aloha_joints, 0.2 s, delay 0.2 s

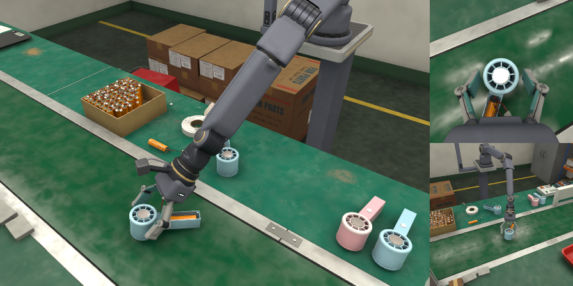R joints -12 84 -26 58 -42 5 -99, 793 -79 36, 63 -32 -71, -42 -91 4, 80. Camera 1066 347 622, -61 -49 -62, -62 79 -2
[-0.201, 1.463, -0.447, 1.007, -0.734, 0.095, -1.723, 0.83]

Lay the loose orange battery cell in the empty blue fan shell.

[-0.244, 1.380, -0.453, 1.110, -0.719, 0.128, -1.699, 0.83]
